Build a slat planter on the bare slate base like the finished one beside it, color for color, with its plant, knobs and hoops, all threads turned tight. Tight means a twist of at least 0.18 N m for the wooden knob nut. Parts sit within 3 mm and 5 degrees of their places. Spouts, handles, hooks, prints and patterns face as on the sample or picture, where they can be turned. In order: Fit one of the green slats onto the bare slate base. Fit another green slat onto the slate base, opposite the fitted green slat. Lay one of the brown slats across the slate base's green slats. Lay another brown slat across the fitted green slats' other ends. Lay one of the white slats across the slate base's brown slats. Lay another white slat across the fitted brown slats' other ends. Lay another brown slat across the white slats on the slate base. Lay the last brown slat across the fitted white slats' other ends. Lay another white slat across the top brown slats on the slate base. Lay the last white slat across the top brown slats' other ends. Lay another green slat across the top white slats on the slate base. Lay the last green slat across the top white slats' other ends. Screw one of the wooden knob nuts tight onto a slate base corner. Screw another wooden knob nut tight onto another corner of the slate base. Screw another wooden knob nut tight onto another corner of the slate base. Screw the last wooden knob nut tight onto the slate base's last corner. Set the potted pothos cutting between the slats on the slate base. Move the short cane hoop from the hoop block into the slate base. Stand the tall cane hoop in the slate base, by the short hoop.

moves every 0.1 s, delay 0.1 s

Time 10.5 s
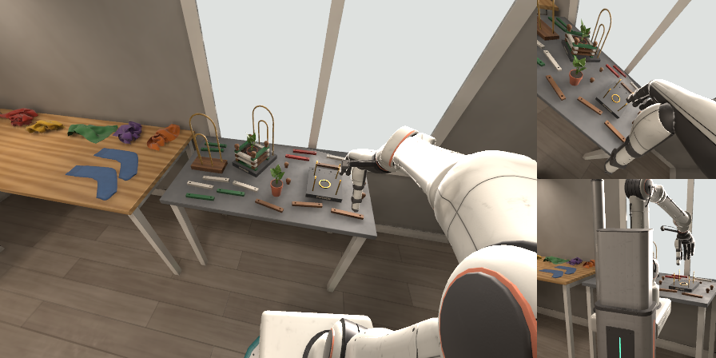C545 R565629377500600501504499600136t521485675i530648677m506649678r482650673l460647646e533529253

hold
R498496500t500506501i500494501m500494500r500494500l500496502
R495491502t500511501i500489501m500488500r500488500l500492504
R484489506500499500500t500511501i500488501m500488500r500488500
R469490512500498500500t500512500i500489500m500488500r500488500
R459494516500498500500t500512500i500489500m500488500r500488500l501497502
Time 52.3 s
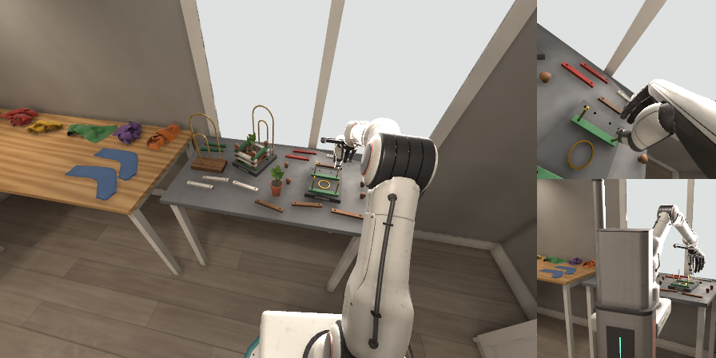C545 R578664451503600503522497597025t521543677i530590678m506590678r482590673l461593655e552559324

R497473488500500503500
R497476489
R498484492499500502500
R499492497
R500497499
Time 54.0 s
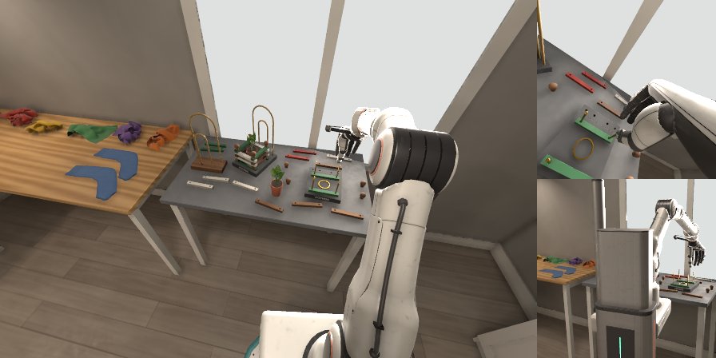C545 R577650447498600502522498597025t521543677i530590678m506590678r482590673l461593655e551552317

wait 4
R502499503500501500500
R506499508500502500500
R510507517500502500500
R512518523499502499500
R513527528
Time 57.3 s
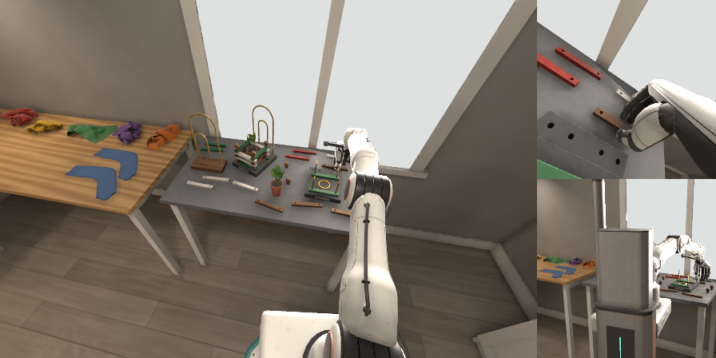C545 R589689474500600500525500597025t521543677i530590678m506590678r482590673l461593655e559601343

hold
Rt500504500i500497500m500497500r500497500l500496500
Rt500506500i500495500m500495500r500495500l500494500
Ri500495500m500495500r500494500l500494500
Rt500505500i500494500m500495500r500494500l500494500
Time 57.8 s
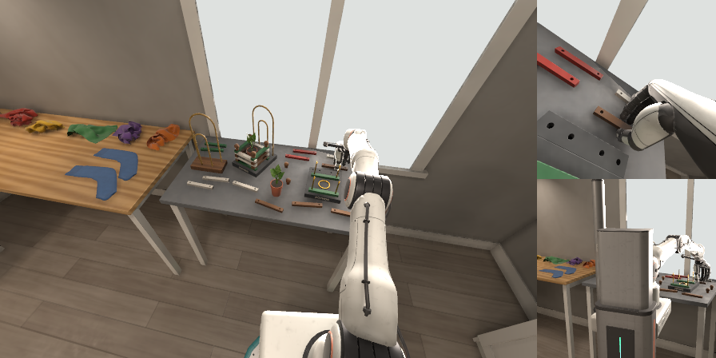C545 R589689474500600500525500597020t521546677i530588678m506587678r482588673l461590655e559600343

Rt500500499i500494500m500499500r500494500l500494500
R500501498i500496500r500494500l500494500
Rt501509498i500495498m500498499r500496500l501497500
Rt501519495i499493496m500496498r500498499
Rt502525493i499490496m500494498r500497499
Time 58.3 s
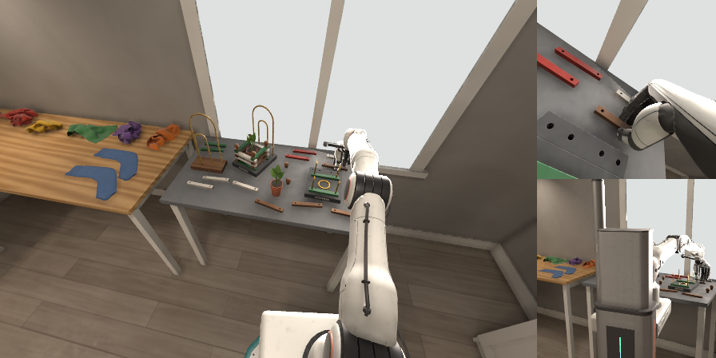C545 R589689475500600500525500597016t521546676i530583679m506584678r482580673l460581655e559600343

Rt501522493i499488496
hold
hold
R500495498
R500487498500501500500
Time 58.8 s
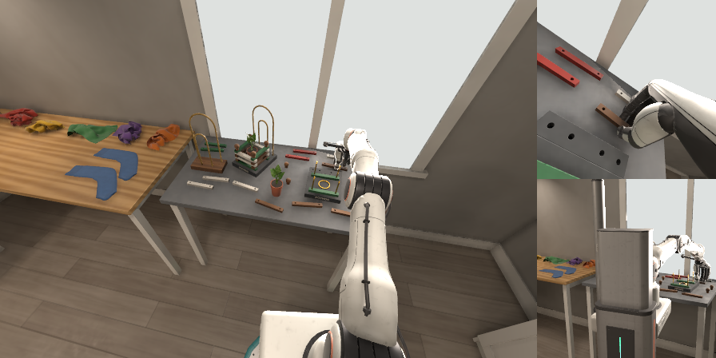C545 R589689474500600500525500597012t522550676i530584678m505583678r482580673l461581655e559600343

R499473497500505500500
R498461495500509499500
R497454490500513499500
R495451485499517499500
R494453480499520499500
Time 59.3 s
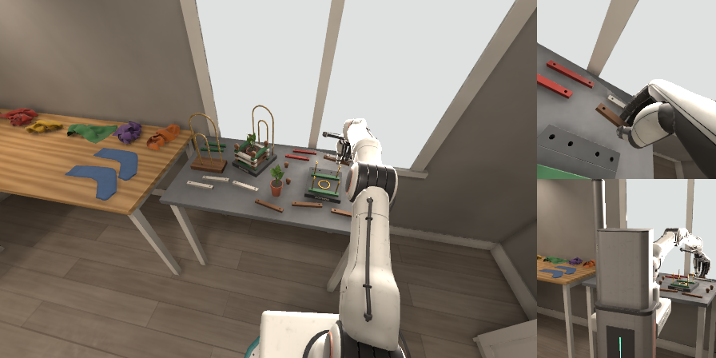C545 R588677473500600501534499594012t522550676i530584678m505583678r482579673l461581655e556587340

R493458476499522499500
R493465472498525499500
R492473471498526499500
R492482469498525499500t500520493
R492487468498525499500
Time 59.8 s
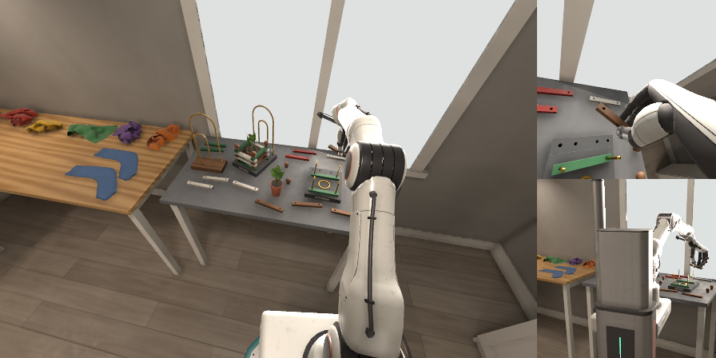C545 R584654460500600500573500568012t522550676i530584678m505583678r482579673l461581655e547568332

R492492467498526499500
R491495466497526499500
R491497465497525499500
R491497464498525500500
R492497463498525500500t499519493i500486495m501495497
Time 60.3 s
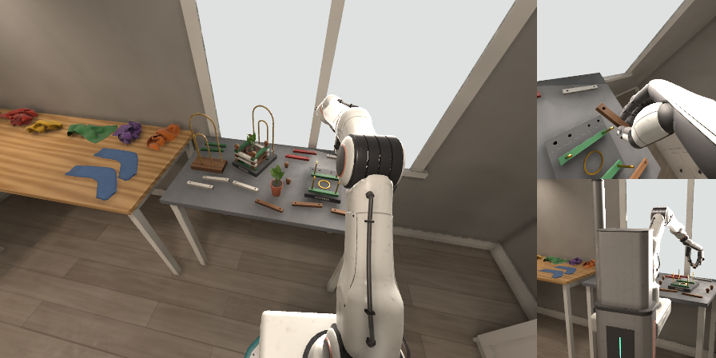C545 R580650442500600499596500526012t522550676i530585679m505583678r482579673l461581655e541561328

R492497463498525500500
R493501468497523500500
R495504474497520500500
R496508483498515501500
R498509491498509501500
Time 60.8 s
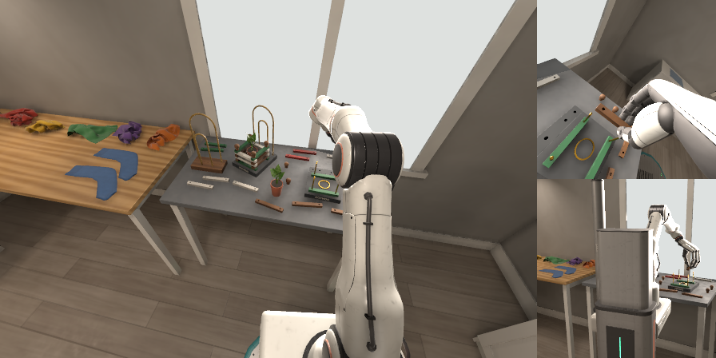C545 R576650425499600499599500483012t522549676i530584678m506583677r482579673l461581655e538558326

R500506496498504500500i499488496m500495498r501496498
hold
hold
hold
R500500499
